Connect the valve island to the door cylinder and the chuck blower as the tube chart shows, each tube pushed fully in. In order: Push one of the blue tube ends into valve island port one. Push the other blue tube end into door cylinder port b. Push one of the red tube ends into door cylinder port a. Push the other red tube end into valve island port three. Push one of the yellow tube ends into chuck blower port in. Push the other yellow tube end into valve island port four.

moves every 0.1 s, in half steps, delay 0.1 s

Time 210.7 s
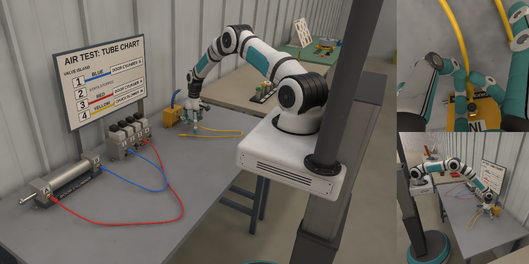C530 R496688603493600496401494508002t500495633i589471645m510511634r493503634l403468642e539563534

R489486507
R492498504498500499500
R495502503
R494502500
R494502500
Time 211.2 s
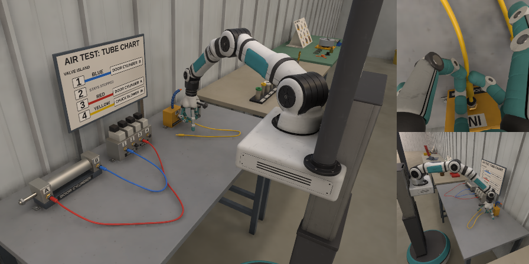C530 R493686605496600494400496508002t500495633i589471645m510511634r493503634l403468642e538567534

R493502502502500501500
R496500502505500507500
R497496500510500513500
R496492502515500523500
R496490502519500530500t500512490m491491491r511492491
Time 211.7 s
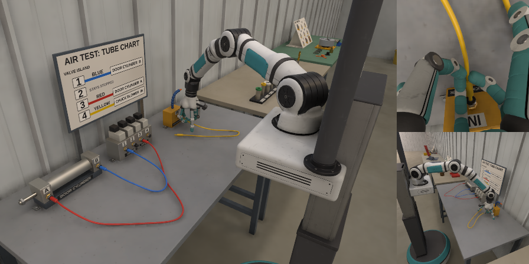C530 R492687606491600497401491508002t500495633i589471645m510511634r493503634l403468642e538565534

R496488502521500534500t500514487m490489489r512491488
R496488502521500531500t500515485m489488487r513489486
R497492503514500520500t500517483m488487485r514488485
R500496503t500518482m487486484r515487484
Rt500519481m487485483r515486483
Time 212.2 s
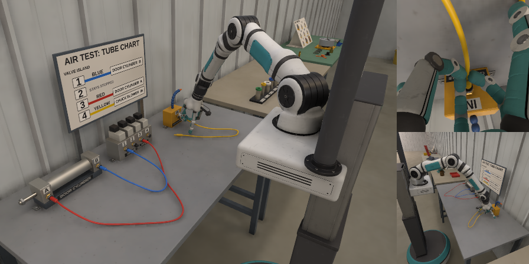C530 R490685606467593513406466504002t500496633i589471645m510511634r493503634l403468642e543555533

hold
hold
R495496503
R490494505
R486494507
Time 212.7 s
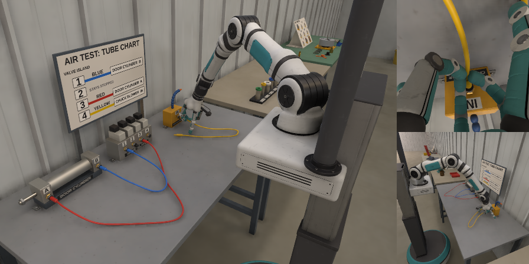C530 R490686607466593513406465504001t500496633i589471645m510510634r493502633l403468642e543555534

R485494508
R485494508
R485494508
R488494508
R488492508
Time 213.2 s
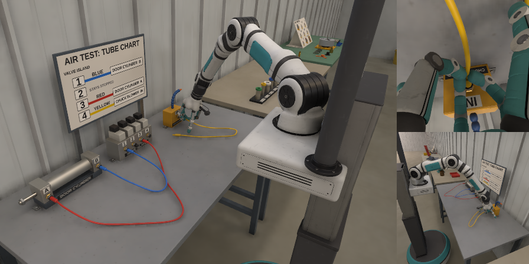C530 R489685608466593512406465504001t500496633i589471645m510510634r493502633l403468642e543556534

hold
hold
R500496500
R510498495
hold
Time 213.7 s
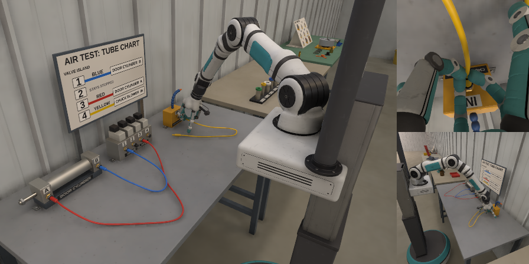C530 R489685608466593513406465504001t500496633i589471645m511509634r493502633l403468642e543556534

R501498498r514486484l497499498
Rt500512487i506498497m489490488r510491489l496499497
R500498500t500499495i513495492m494497494r503501495l490497492
Rt500490499i521493486m498502498r497508499l492497493
Rt500489501i517494488m498504499r497509500l486495488
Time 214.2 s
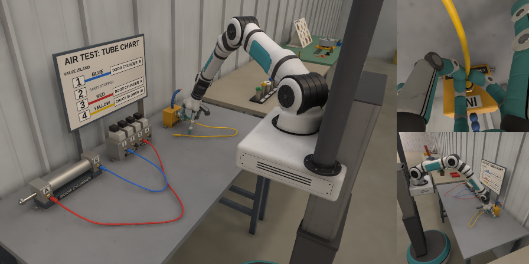C530 R489685608466593513406465504002t500495632i595470642m511509633r493503632l400468640e543556534

Rt500489503i511497492m497504500
Rt500495501i505498496m496503499r499507502l490497491
Rt500499500m496502499r501506502l496499496
R500496497t500499500m497504499r500507502l497499497
R501492496t500498500m498505499r500509502l497499497
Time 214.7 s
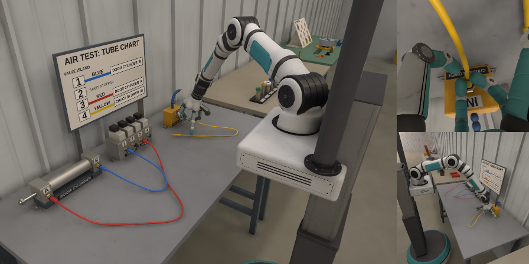C530 R489685608466593513406465504017t500483633i612463630m511513633r489510632l389464631e543556534

R505486494t500499500l497499498
R511472491t500496500m500507499r499510500l497499497
R515460489t500498500m502501500r499502500l499500498
R515452489t500495500m504502501r497501500l499500499
R513454490t500493500m506503501r496501500
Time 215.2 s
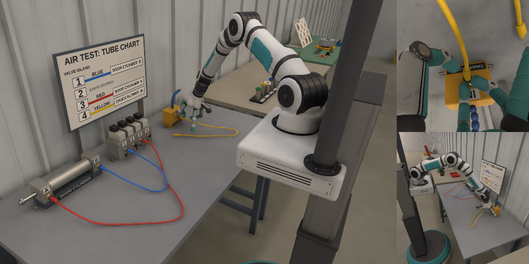C530 R491680606466593513406465504028t500479633i613463629m510519632r488521633l388464629e544550532

R508470494
Rm503503500r498502499
hold
hold
R516492475498492496500
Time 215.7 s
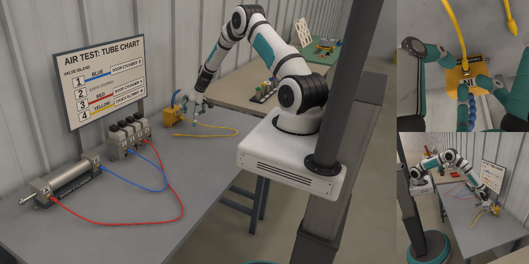C530 R493674605466593513406465504039t500473633i613463629m516522633r484522632l387463629e546545530

R531486448498482490500
R533492418496472483500
R527504394494462476500
R519518382495456472500
R512530381496456471500
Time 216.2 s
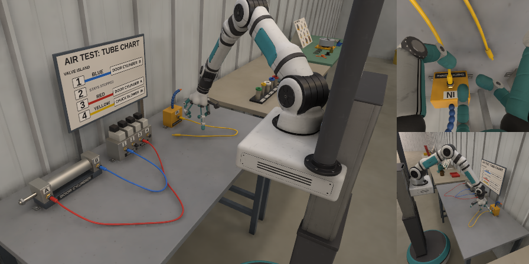C530 R499673589475597505404476486039t500472633i613463629m516522633r484522632l387464629e546537525

R505542386499456473500
R501550396501460474500
R501552428501470480500
R501548459502482488500
R503544481500492494500
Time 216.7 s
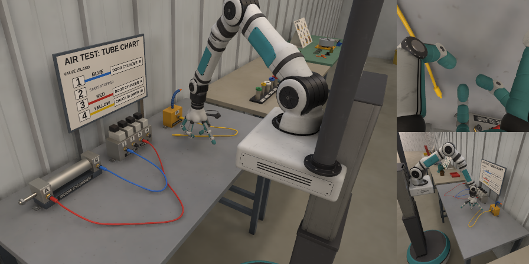C530 R502685562498600500412498452039t500472633i613463629m516522633r484522632l387464629e536536518

R501540490
R502534488500498500500
R504528477
R508514462502494501500
R514504449500490500500
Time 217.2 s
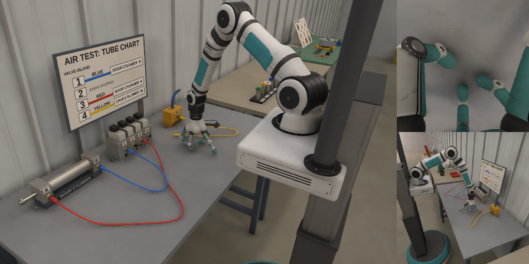C530 R502696558500600500415500448039t500472633i613463629m516522633r484522632l387464629e532543520

R520498436500488500500
R527498428500486500500
R535498428500484500500
R540498431500484500500
R546500434499484502500
